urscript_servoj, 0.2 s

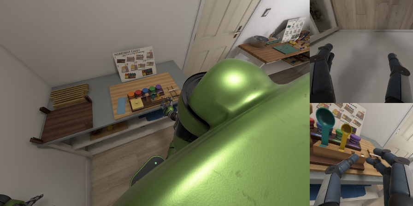R joints 61 -22 105 69 -61 -16, 403 -502 83, 80 -60 -8, -49 -73 48, 25, tips 0 -15 145, 12 36 147, -12 18 147. L joints 35 10 95 -39 -111 -75, 407 530 42, 11 8 -99, -86 50 -6, 126, tips 0 75 145, 12 -74 147, -12 -74 147. Torso joints 635. Base. Head -45 55. Camera 83 -49 830, 40 -40 -82, -70 -71 0
servoj([1.0690, -0.3888, 1.8334, 1.2081, -1.0678, -0.2787]) # right
rq_move(205) # right
set_thumb([0.000, -0.015, 0.145]) # right
set_index([0.012, 0.036, 0.147]) # right
set_middle([-0.012, 0.018, 0.147]) # right
servoj([0.6153, 0.1754, 1.6634, -0.6771, -1.9450, -1.3128]) # left
rq_move(0) # left
set_thumb([0.000, 0.075, 0.145]) # left
set_index([0.012, -0.074, 0.147]) # left
set_middle([-0.012, -0.074, 0.147]) # left
set_torso([0.635])
set_base([0.000, 0.000, 0.0000])
set_head([-0.7800, 0.9639])

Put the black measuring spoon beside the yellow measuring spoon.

servoj([1.1889, -0.3709, 1.8445, 1.1792, -1.1659, -0.1849]) # right
set_middle([-0.012, 0.017, 0.147]) # right
set_base([0.000, 0.000, -0.0001])
